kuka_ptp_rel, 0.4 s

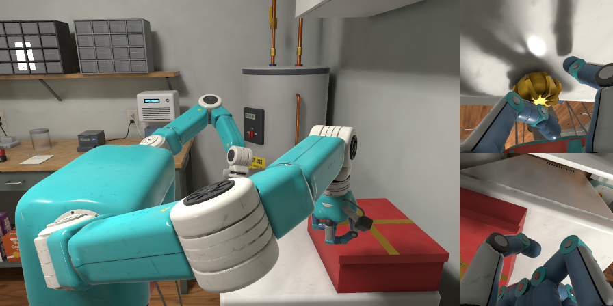R joints 109 57 -82 91 110 -82 -94, 516 -163 176, 14 14 -98, -87 49 -5, 0, tips 0 -3 114, 10 0 60, 0 2 65, -10 0 60. L joints 108 80 -110 135 -67 49 39, 309 208 18, -13 -33 -93, 93 -38 0, 71, tips 0 43 123, -18 0 89, 0 -41 123, -94 0 110. Torso joints 346. Base. Camera 317 -703 529, -1 96 -29, 100 1 -2

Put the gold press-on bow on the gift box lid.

R: GRIP(0.5)
R: SET_index({index_x -0.5, index_y 0.0, index_z 0.5})
R: SET_ring({ring_x 1.0, ring_y 0.0, ring_z 0.0})
L: PTP_REL {A1 -0.28, A2 -0.13, A3 -0.11, A4 0.01, A5 -0.38, A6 -0.25, A7 0.12}
L: GRIP(70.6)
L: SET_index({index_x 0.0, index_y 0.0, index_z -5.1})
